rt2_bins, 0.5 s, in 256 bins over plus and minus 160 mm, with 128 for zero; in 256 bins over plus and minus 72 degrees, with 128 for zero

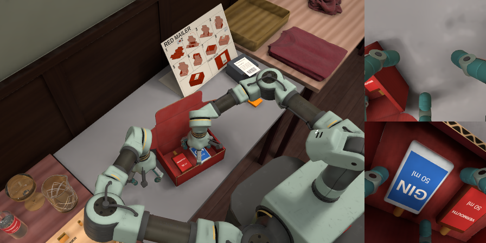R 489 25 32, 1 0 -100, 7 100 0, 96, tips 0 -58 146, 47 28 146, -48 28 147. L 480 278 134, 0 0 -100, -3 100 0, 72, tips 0 44 147, 38 -22 147, -38 -22 147. Base. Camera -26 481 1185, 48 -35 -81, -59 -80 0

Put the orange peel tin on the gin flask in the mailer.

0 123 91 192 128 128 142 85 128 130 128 128 128 128 128 128 128 128 128 128 128 128 128 125 128 128 128 128 128 128 128 128 128 128 128 128
